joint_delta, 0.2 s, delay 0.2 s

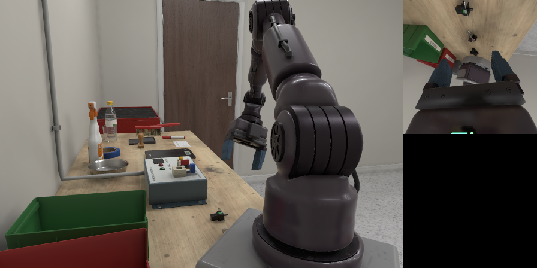R joints -33 49 -6 81 16 81 -26, 338 226 164, -53 -5 -85, 62 -71 -34, 81. Camera -347 -53 393, 84 50 -21, 51 -86 1

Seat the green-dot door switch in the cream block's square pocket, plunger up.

R525585474460641536702497
